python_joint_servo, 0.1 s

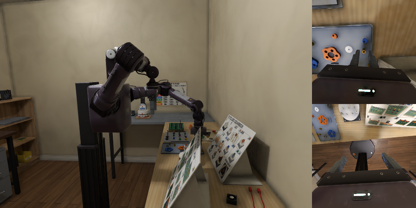R joints 139 30 -90 126 -83 49 -171, 301 -62 352, 0 0 -100, 0 -100 0, 110. L joints 98 29 -125 69 -63 18 34, 586 250 40, 0 0 -100, 99 -13 0, 26. Torso joints 692. Base. Camera 430 -1085 545, -11 98 -15, 99 11 -3
right.servo_j([2.434, 0.520, -1.570, 2.192, -1.455, 0.855, -2.988])
right.gripper.move(0.110)
left.servo_j([1.717, 0.510, -2.186, 1.203, -1.099, 0.307, 0.594])
left.gripper.move(0.026)
torso.move(0.692)
base.move(0.000, 0.000, 0.000)

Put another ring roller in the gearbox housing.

right.servo_j([2.434, 0.520, -1.569, 2.192, -1.455, 0.855, -2.986])
left.servo_j([1.693, 0.510, -2.186, 1.194, -1.077, 0.294, 0.593])
